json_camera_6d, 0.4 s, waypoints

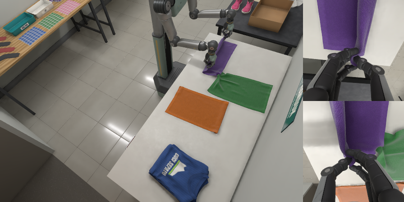R 510 -316 1739, 13 51 85, 84 40 -37, 3, tips 0 -13 145, 23 -8 143, 0 7 148, -23 -6 143. L 724 -633 1904, 13 52 85, -85 -38 36, 1, tips 0 9 144, 23 3 143, 0 -10 148, -23 6 142. Base. Camera 2266, -14 -52 -84
{"right": {"position": [0.510, -0.316, 1.739], "rotation": [0.527, -0.761, 0.379, 0.840, 0.400, -0.367], "gripper": 0.003, "thumb": [0.000, -0.013, 0.145], "index": [0.023, -0.008, 0.143], "middle": [0.000, 0.007, 0.148], "ring": [-0.023, -0.006, 0.143]}, "left": {"position": [0.724, -0.633, 1.904], "rotation": [-0.510, 0.766, -0.392, -0.851, -0.380, 0.363], "gripper": 0.001, "thumb": [0.000, 0.009, 0.144], "index": [0.023, 0.003, 0.143], "middle": [0.000, -0.010, 0.148], "ring": [-0.023, 0.006, 0.142]}, "base": [0.000, 0.000, 0.000]}

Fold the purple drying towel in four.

{"right": {"position": [0.547, -0.293, 1.729], "rotation": [0.523, -0.761, 0.383, 0.852, 0.471, -0.228], "gripper": 0.000, "thumb": [0.000, 0.009, 0.133], "index": [0.023, -0.012, 0.140], "middle": [0.000, -0.011, 0.140], "ring": [-0.023, -0.010, 0.141]}, "left": {"position": [0.763, -0.607, 1.898], "rotation": [-0.513, 0.764, -0.391, -0.858, -0.457, 0.233], "gripper": 0.000, "thumb": [0.000, -0.012, 0.132], "index": [0.023, 0.009, 0.140], "middle": [0.000, 0.009, 0.140], "ring": [-0.023, 0.008, 0.141]}, "base": [0.000, 0.000, 0.000]}
